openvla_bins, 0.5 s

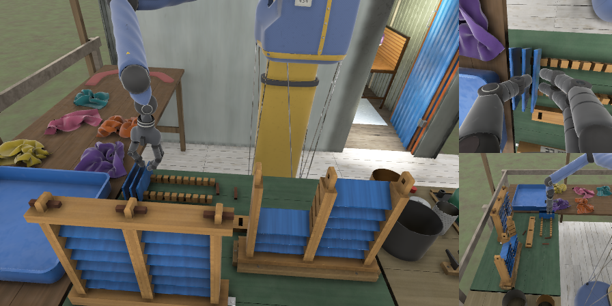R -331 41 1106, -17 79 59, 98 17 6, 13, tips 0 -18 176, 15 17 178, -15 18 178. Base. Camera 1613, 4 -80 -59

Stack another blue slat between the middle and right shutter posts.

126 142 141 128 128 128 22 128 128 128 128 128 128 128 128 128 128 128 128
